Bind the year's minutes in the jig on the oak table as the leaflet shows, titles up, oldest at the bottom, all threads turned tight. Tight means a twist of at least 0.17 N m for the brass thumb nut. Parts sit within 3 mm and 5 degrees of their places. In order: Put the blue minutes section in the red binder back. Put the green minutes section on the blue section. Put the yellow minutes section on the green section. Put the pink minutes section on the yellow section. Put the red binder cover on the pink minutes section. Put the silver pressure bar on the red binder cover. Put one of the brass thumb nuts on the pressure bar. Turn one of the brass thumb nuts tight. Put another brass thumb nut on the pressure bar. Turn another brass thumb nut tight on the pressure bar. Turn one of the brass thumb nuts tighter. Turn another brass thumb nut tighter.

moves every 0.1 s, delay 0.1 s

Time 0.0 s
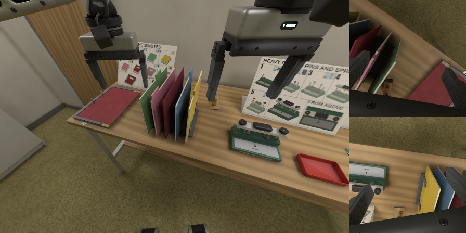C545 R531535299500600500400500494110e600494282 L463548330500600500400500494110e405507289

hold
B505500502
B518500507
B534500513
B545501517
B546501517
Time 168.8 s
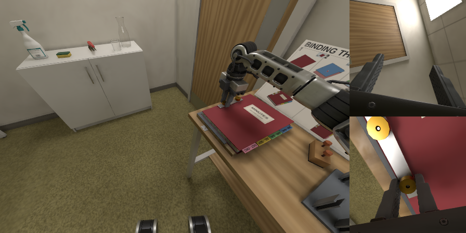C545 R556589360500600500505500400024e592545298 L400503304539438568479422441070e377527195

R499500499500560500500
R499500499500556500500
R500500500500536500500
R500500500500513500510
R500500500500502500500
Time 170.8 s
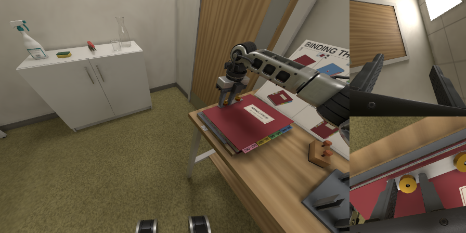C545 R556589360500600500588500547034e593541298 L400503304539438568479422441070e377527195

R500500500499440500500
R500499500499440500500
R500500501500439501500
R500500500500439501500
R501500500500440500500
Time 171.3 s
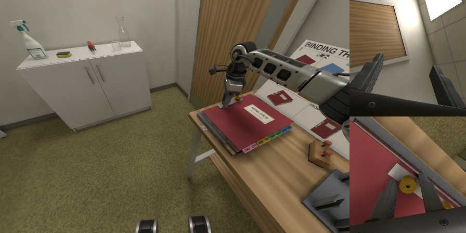C545 R556589360500600500496500600034e593539298 L400503304539438568479422441070e377527195

R500500500500440500500
R500500500500440500500
R500500500500440500500
R500500500500440500500
R500500500499440500500
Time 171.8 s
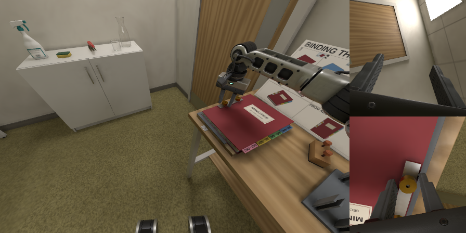C545 R556589360500600500409500541034e594538298 L400503304539438568479422441070e377527195

R500500500499440500500
R500500500500444500500
R500500500500465500500
R500500500500487500466
R500500500
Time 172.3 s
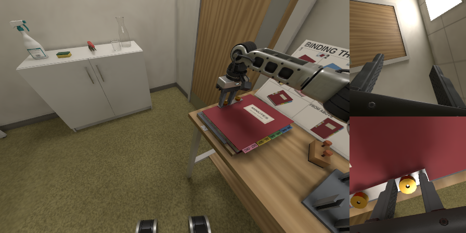C545 R556589360500600500405500468029e593537298 L400503304539438568479422441070e377527195

hold
R500500500500500500500
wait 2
R500500500500525500500
R500500500500549500500
R500500500500559500500
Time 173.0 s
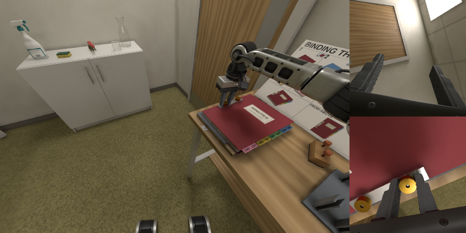C545 R556589360500600500400500502024e593538298 L400503304539438568479422441070e377527195

R500500500500560500500
R500500500500560500500
R500500500500560500500
R500500500500561500500
R500500500500561499500
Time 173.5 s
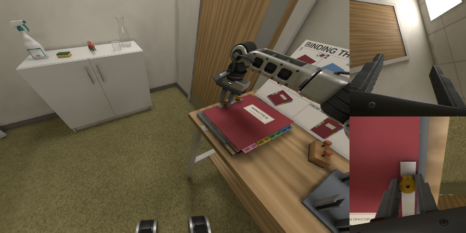C545 R556589360500600500457500590024e593539298 L400503304539438568479422441070e377527195

R500500500500560499500
R500500499500560500500
R500500499500560500500
R500500499500560500500
R500500499500560500500
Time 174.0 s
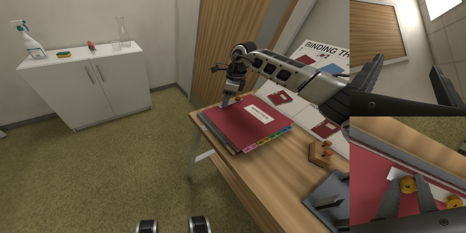C545 R556589360500600500561500579024e593540298 L400503304539438568479422441070e377527195

R500500499500560500500
R500500499500560499500
R500500499500560499500
R500500499500560500500
R500500499500560500500
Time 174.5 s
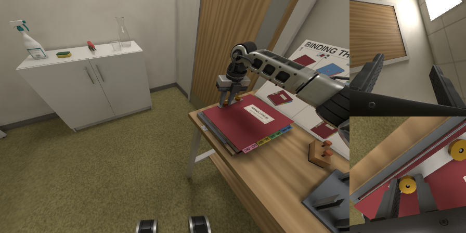C545 R556589360500600500598500481024e593542298 L400503304539438568479422441070e377527195

R500500499500560500500
R500500499500561500500
R500500499500561500500
R500500499500560500500
R500500499500560500500
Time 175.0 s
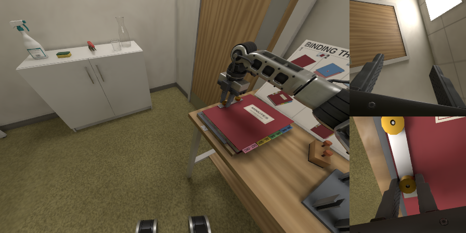C545 R556589360500600500526500404024e592544298 L400503304539438568479422441070e377527195

R500500499500560500500
R500500499500560500500
R500500500500556500500
R500500500500536500500
R500500500500513500510
